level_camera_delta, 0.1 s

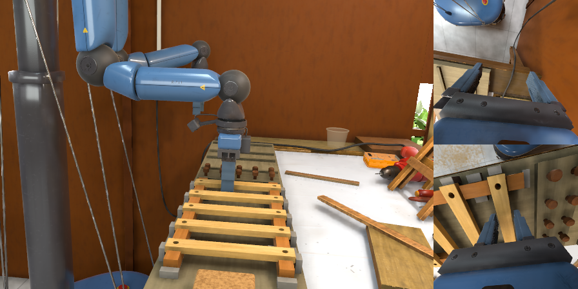R 39 291 824, 0 100 0, 9 0 100, 35. L -62 212 1436, 0 100 -1, 9 1 100, 94. Base. Camera 349, 1 24 97, 100 -4 0

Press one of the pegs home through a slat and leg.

R500494500 L500500500 B500500500
